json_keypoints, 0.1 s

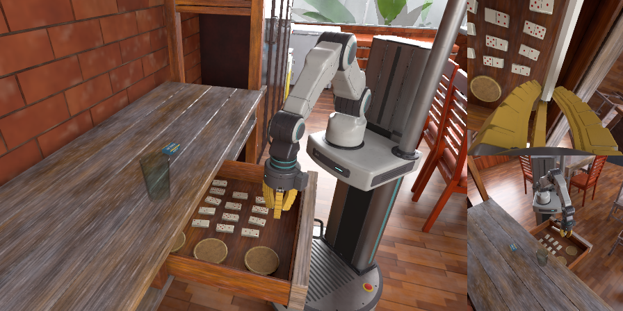R 515 207 102, 0 0 -100, -99 17 0, 20. Camera 926 692 646, -42 -75 -51, -87 49 1
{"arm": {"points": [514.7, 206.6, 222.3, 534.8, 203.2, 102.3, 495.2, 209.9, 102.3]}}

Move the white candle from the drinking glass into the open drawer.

{"arm": {"points": [514.9, 206.0, 210.0, 529.5, 203.7, 90.0, 500.7, 208.6, 89.9]}}
